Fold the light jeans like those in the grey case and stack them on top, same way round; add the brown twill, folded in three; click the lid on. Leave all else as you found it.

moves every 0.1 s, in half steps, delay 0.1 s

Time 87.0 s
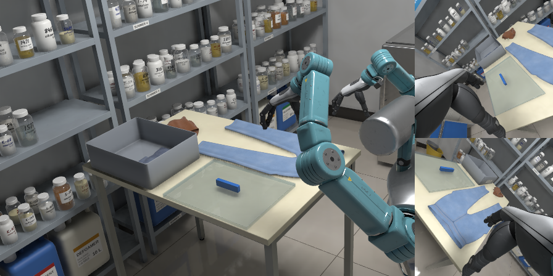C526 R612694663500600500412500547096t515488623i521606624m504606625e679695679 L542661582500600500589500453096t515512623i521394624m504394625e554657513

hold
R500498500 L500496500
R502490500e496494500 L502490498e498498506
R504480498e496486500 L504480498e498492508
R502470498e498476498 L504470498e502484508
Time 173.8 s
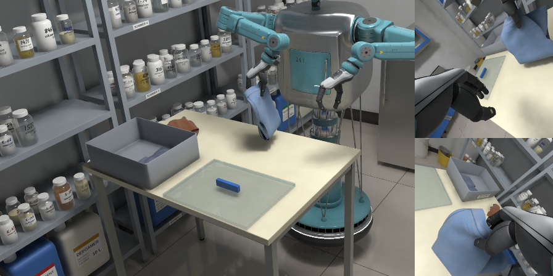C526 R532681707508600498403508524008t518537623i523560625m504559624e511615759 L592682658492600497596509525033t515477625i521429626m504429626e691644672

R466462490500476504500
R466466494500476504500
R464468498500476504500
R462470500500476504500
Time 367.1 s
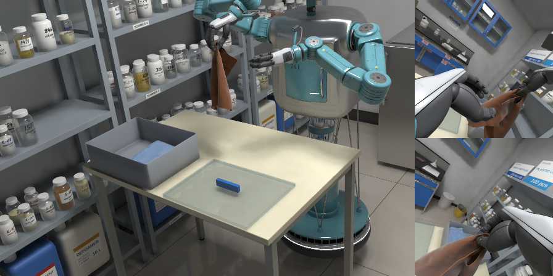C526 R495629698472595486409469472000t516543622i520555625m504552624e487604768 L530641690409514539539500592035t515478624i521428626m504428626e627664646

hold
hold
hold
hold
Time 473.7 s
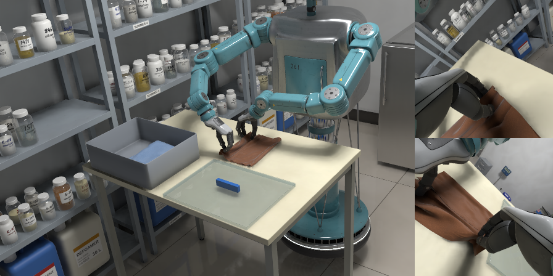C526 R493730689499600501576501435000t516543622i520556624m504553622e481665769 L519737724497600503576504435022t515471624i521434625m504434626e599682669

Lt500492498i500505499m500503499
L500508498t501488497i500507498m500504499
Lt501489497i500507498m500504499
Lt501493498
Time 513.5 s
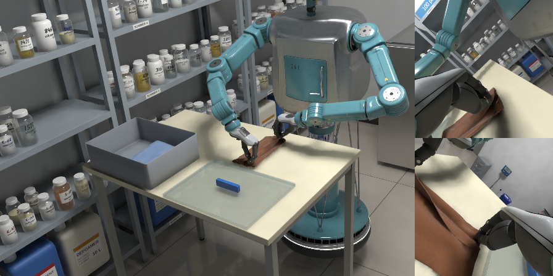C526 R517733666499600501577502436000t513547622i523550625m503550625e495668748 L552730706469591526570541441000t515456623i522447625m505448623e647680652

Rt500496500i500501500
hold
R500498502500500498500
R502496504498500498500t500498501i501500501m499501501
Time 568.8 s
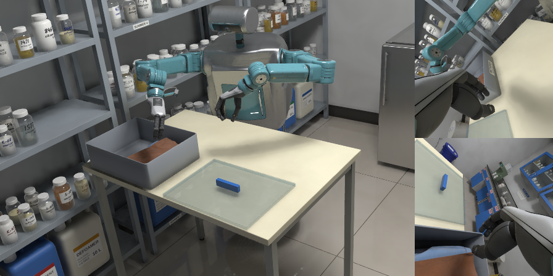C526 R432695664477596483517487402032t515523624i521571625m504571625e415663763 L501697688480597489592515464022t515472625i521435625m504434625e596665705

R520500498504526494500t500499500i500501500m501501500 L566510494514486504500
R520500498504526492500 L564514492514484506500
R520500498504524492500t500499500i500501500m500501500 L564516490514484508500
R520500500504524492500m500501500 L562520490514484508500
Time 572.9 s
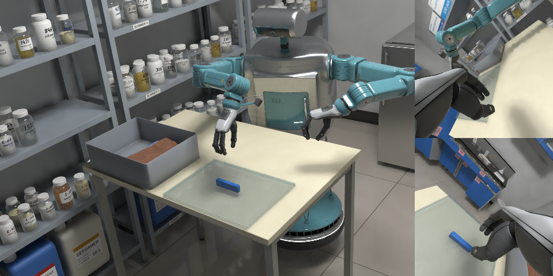C526 R497699628500600500436500423039t515520624i522574626m504575625e480659712 L574705646469595503595531492022t515472625i521435625m504434625e671675679

R498502500
R498504498
R498510496
R496514494
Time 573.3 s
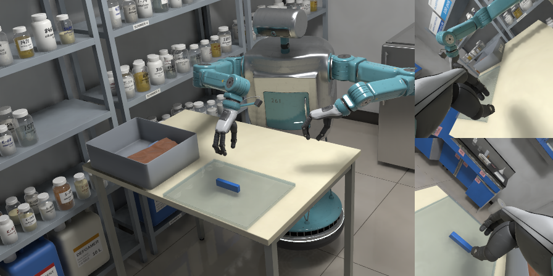C526 R497700627500600500436500423039t515520624i522574626m504575625e480659712 L575705646469595503595531492022t515472625i521435625m504434625e671675679

R494518492
R494522490m500499500
R494528488
R492532488i500499500
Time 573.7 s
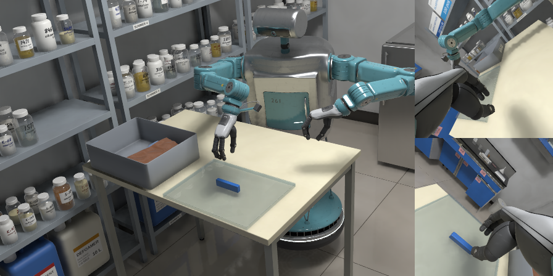C526 R496703626500600500436500423039t515520624i522574626m504574625e481661711 L575705646470595503595531492022t515472625i521435625m504434625e671675679

R492534488
R492534490
R492538492t500501500
R494536492i500499500m500499500
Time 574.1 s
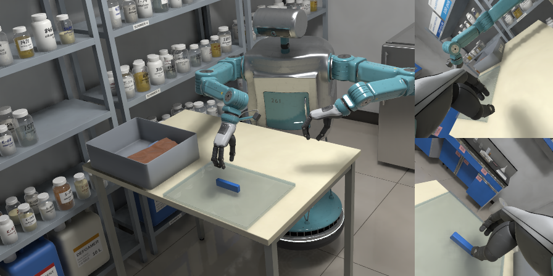C526 R494711623500600501436500423039t515520624i521573626m504574625e482665710 L575705646470595503595531492022t515472625i521435625m504434625e671675679

R494538494t500504500i500497500m500498500
R496536494t500502500i500498500
R496538496t500503500i500497500
R498538496t500505499i500496499m500498499
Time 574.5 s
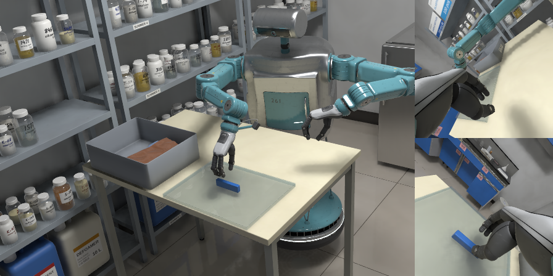C526 R493719622500600501436500423034t515522624i521571626m504572625e482670710 L575705646470595503595531492022t515472625i521435625m504434625e671675679

R498538498t500501500i499500500m500499500e500514500
R500536498t500499500i500501500e500512502
R500532500
R500528500
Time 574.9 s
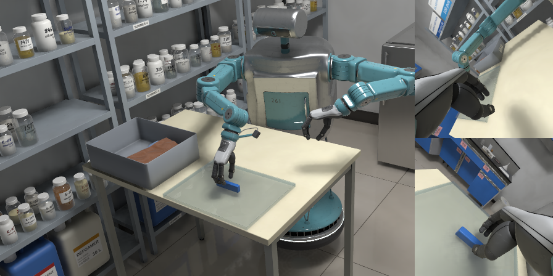C526 R493726622500600500436500423032t515524624i521570625m504571625e482673709 L575705646469595503595531492022t515472625i521435625m504434625e671675679

R500522500
R500518500
R500512500
R500508500
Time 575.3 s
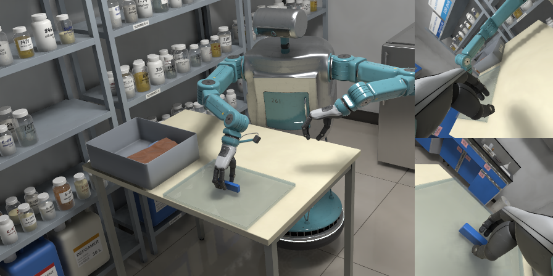C526 R493731622500600500436500423033t515523624i521571625m504571625e482676709 L575705646469595503595531492022t515472625i521435625m504434625e671675679

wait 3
Ri500499500
R500502500t500505499i500496499m500498499
Rt500501500i500498500m500498500
R500504500t500504500i500496500m500495500
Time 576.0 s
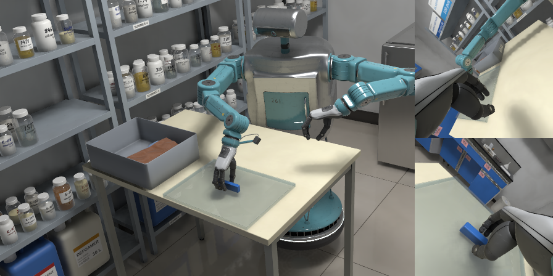C526 R493732622500600500436500423029t515525624i521568625m504570625e482677709 L575705646469595503595531492022t515472625i521435625m504434625e671675679

Ri500497501
Rt500503500i500496500m500495500
Rt500503500i500496500m500496500
Rt500503500
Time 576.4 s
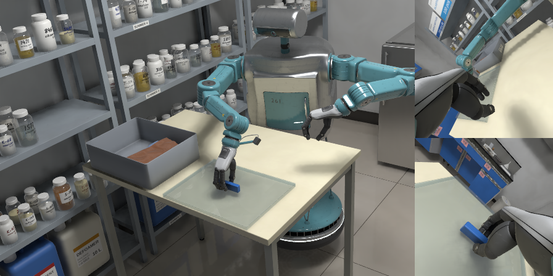C526 R493732622500600500436500423023t515527624i521565626m504566625e482677709 L575705646469595503595531492022t515472625i521435625m504434625e671675679

Rt500501500i500499500m500499500
Rt500505499i500496499m500498499
Rt501510498i499493498m500496499
Rt501513496i499491497m500495498
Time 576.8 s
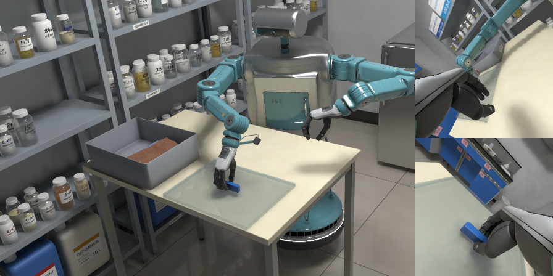C526 R493732622500600500436500423014t515531624i521560625m504562625e482677709 L575705646469595503595531492022t515472625i521435625m504434625e671675679

Rt502517494i499489496m500494498
Rt502518494i500488496
Rt502522491i499484494m500493497
Rt502523490i499484493
Rt502525490i499482493m500491497
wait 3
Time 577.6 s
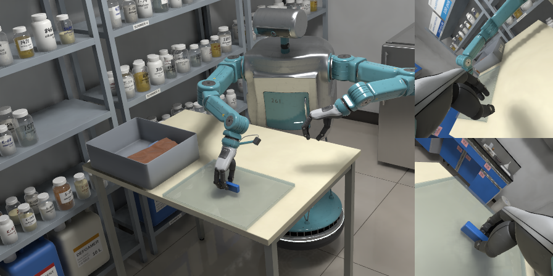C526 R492732622500600500436500423010t515533623i521558625m503559625e482677709 L575705646469595503595531492022t515472625i521435625m504434625e671675679

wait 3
R500498500
R500496500
R500492500
R500486500
R500478500
R500474500
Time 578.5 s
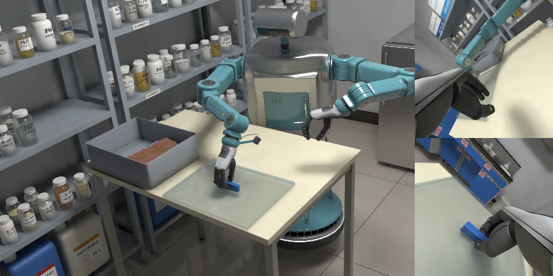C526 R492731622500600500436500423010t515533623i521558625m503559625e482676709 L575705646470595503595531492022t515472625i521435625m504434625e671675679

R500472500
R500472500
R500476500
R500482500
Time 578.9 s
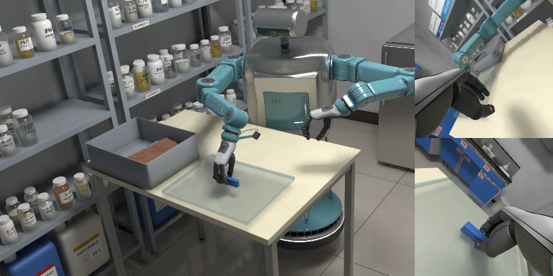C526 R492726621500600500436500423010t515533623i521558625m503559625e482674709 L575705646469595503595531492022t515472625i521435625m504434625e671675679

R500488500
R502492500
hold
hold
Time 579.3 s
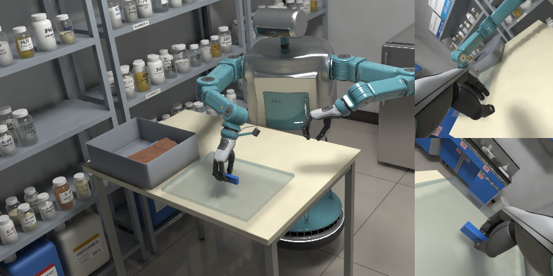C526 R493724621500600500436500423010t515533623i521558625m503559625e482673709 L575705646470595503595531492022t515472625i521435625m504434625e671675679

hold
R500496500
R500492500
R500488500
R500484502
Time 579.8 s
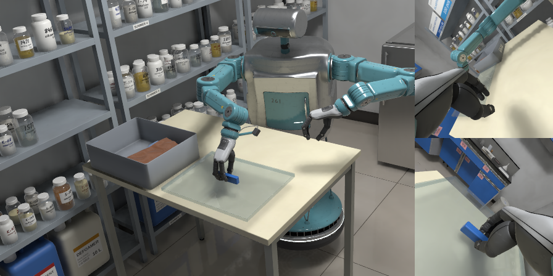C526 R493723621500600500436500423010t515533623i521558625m503559625e482673709 L575705646470595503595531492022t515472625i521435625m504434625e671675679

R500478502
R498472502
R498468502
R498466502e500474504
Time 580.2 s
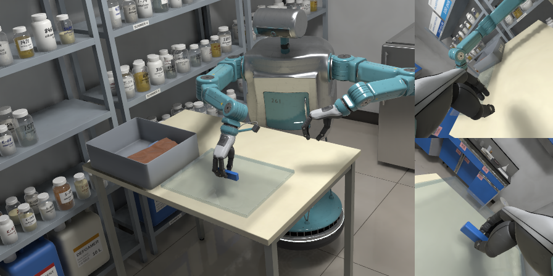C526 R492718622500600500436500423010t515533623i521558625m503559625e482670710 L575705646469595503595531492022t515472625i521435625m504434625e671675679

R498460502e500476504
R496454504498500500500e496476504
R494450506
R490450508
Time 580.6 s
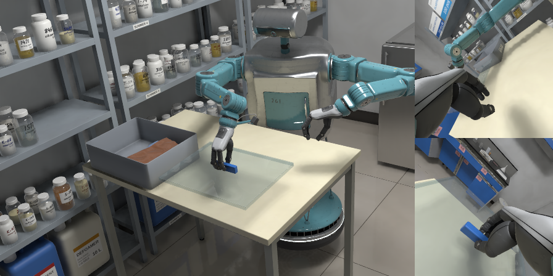C526 R492711622500600500436500423010t515533623i521558625m503559625e481666710 L575705646469595503595531492022t515472625i521435625m504434625e671675679

R486452514
R480458518
R476460522
R472466526
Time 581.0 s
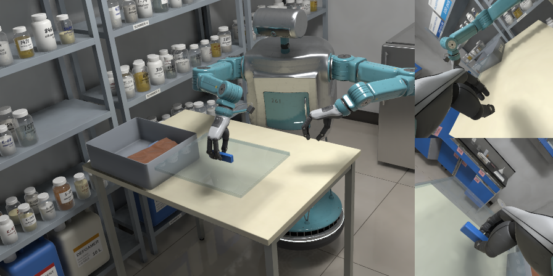C526 R488701625500600499436500423010t515533623i521558625m503559625e477661713 L575705646469595503595531492022t515472625i521435625m504434625e671675679

R468474528
R466480530500500502500
R464486532m501491495e462488530
R464490534e460490534
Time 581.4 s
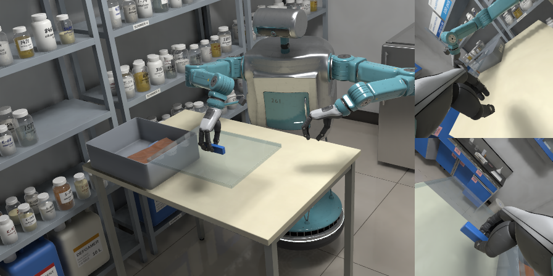C526 R482697630499600499436499423010t515533623i521558625m503559625e471659717 L575705646469595503595531492022t515472625i521435625m504434625e671675679

R464492534e462496532
R462494534500502500500e464498532
R462494532
R462494532
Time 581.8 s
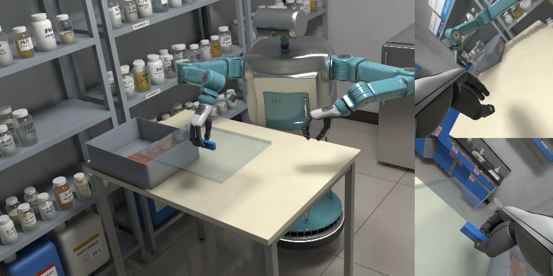C526 R473695638499600499436498424010t515533623i521558625m504559624e461658726 L575705646469595503595531492022t515472625i521435625m504434625e671675679

R462494532
R462494534
R464496534
R464496534
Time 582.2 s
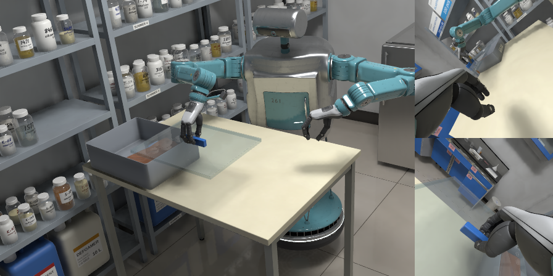C526 R466695644499600499435498424010t515533623i521558625m504559624e456659731 L575705646469595503595531492022t515472625i521435625m504434625e671675679

R462496532
R462496532
R462496534e476498540
R464496534
